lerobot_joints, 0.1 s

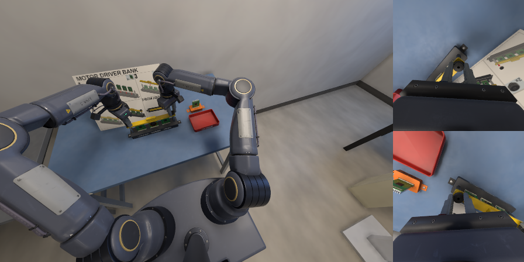R joints 14 64 68 75 109 -94 -159, 544 -69 105, 0 0 -100, -54 84 0, 24. L joints 5 41 23 79 143 -72 154, 547 166 106, 0 0 -100, 81 59 0, 24. Torso joints 494. Base. Camera 41 -25 645, 52 -19 -83, -35 -94 0
{"right_j1.pos": 13.5, "right_j2.pos": 64.3, "right_j3.pos": 68.0, "right_j4.pos": 74.7, "right_j5.pos": 109.1, "right_j6.pos": -94.0, "right_j7.pos": -159.2, "right_grip.pos": 22, "left_j1.pos": 4.9, "left_j2.pos": 41.1, "left_j3.pos": 23.2, "left_j4.pos": 78.7, "left_j5.pos": 143.3, "left_j6.pos": -71.5, "left_j7.pos": 154.1, "left_grip.pos": 22, "t1.pos": 493.9, "forward.pos": 0.0, "left.pos": 0.0, "turn_left.pos": 0.0}

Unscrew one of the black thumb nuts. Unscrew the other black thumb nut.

{"right_j1.pos": 13.4, "right_j2.pos": 64.3, "right_j3.pos": 68.0, "right_j4.pos": 74.5, "right_j5.pos": 109.1, "right_j6.pos": -94.0, "right_j7.pos": -159.2, "right_grip.pos": 32, "left_j1.pos": 4.9, "left_j2.pos": 41.3, "left_j3.pos": 23.2, "left_j4.pos": 78.3, "left_j5.pos": 143.5, "left_j6.pos": -72.2, "left_j7.pos": 153.9, "left_grip.pos": 32, "t1.pos": 494.0, "forward.pos": -0.1, "left.pos": -0.1, "turn_left.pos": 0.0}
